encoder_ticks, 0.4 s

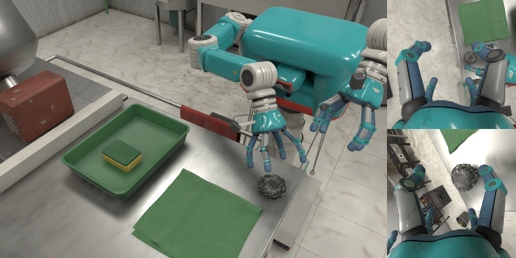R joints 105 17 -62 61 81 -64 -120, 599 133 89, 39 51 -76, -89 1 -45, 117, tips 0 -66 123, 66 0 124, 0 65 123, -65 0 123. L joints 116 66 -71 85 -87 83 -8, 598 243 226, 56 -10 -82, 44 -80 40, 96, tips 0 54 123, 55 0 123, 0 -55 123, -55 0 123. Torso joints 265. Camera 1172 270 672, -63 -42 -65, -55 83 0
3247,2241,1345,2738,2972,1318,685,117,0,-66,123,66,0,124,0,65,123,-65,0,123,3371,2801,1236,3015,1058,2996,1955,96,0,54,123,55,0,123,0,-55,123,-55,0,123,265

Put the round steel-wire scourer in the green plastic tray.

3262,2201,1352,2657,2980,1326,643,122,0,-67,123,68,0,124,0,67,123,-67,0,123,3371,2801,1236,3015,1058,2996,1955,96,0,54,123,55,0,123,0,-55,123,-55,0,123,265
